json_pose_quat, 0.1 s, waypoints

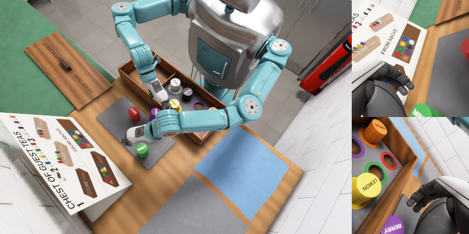R 557 9 109, 21 -2 -98, 9 100 -1, 65, tips 15 7 124, 21 87 125, 4 87 125. L 710 71 114, 0 0 -100, -70 71 0, 65, tips 15 -7 124, 22 -87 125, 4 -87 125. Base. Camera 818 319 844, -34 -27 -90, -67 74 3
{"right": {"position": [0.557, 0.009, 0.109], "rotation": [0.106, 0.046, 0.993, -0.008], "gripper": 0.065, "thumb": [0.015, 0.007, 0.124], "index": [0.021, 0.087, 0.125], "middle": [0.004, 0.087, 0.125]}, "left": {"position": [0.710, 0.071, 0.114], "rotation": [0.002, -0.381, 0.925, 0.000], "gripper": 0.065, "thumb": [0.015, -0.007, 0.124], "index": [0.022, -0.087, 0.125], "middle": [0.004, -0.087, 0.125]}, "base": [0.000, 0.000, 0.000]}

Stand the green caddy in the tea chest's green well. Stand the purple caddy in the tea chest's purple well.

{"right": {"position": [0.557, 0.009, 0.089], "gripper": 0.063, "thumb": [0.015, 0.008, 0.124], "index": [0.022, 0.086, 0.125], "middle": [0.004, 0.085, 0.125]}, "left": {"position": [0.718, 0.078, 0.099], "gripper": 0.064, "thumb": [0.015, -0.008, 0.124], "index": [0.021, -0.086, 0.125], "middle": [0.004, -0.086, 0.125]}}
